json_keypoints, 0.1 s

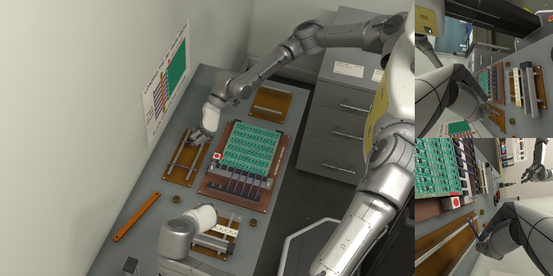R 665 -35 81, 59 25 -76, -34 94 5, 0, tips 17 40 134, 17 59 135, 7 47 76, -11 44 67. L 541 333 210, 43 -48 -76, 74 67 0, 2, tips 16 -37 134, 17 -65 135, 7 -47 80, -11 -43 71. Base. Camera 318 1043 1465, 17 -62 -77, -96 -28 1
{"right": {"points": [593.5, -65.6, 173.1, 668.2, -44.5, 81.0, 661.4, -25.7, 81.9], "thumb": [16.8, 39.8, 134.0], "index": [17.4, 59.5, 135.4], "middle": [7.1, 47.1, 76.2], "ring": [-10.7, 44.4, 67.3]}, "left": {"points": [489.3, 390.3, 302.3, 549.6, 340.6, 210.5, 532.9, 325.6, 210.5], "thumb": [16.3, -37.1, 134.2], "index": [16.8, -64.5, 135.4], "middle": [6.8, -47.0, 79.8], "ring": [-10.9, -43.2, 70.8]}, "base": [0.0, 0.0, 0.000]}

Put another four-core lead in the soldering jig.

{"right": {"points": [579.7, -61.9, 174.7, 648.6, -28.4, 81.9, 638.7, -11.1, 82.9], "thumb": [16.7, 42.4, 133.3], "index": [17.4, 57.6, 134.8], "middle": [7.1, 46.8, 76.4], "ring": [-10.7, 44.0, 67.6]}, "left": {"points": [489.2, 390.4, 302.3, 549.6, 340.8, 210.6, 532.7, 325.6, 210.5], "thumb": [16.5, -36.9, 134.3], "index": [16.5, -64.6, 135.3], "middle": [6.8, -47.0, 79.9], "ring": [-10.9, -43.2, 70.3]}}
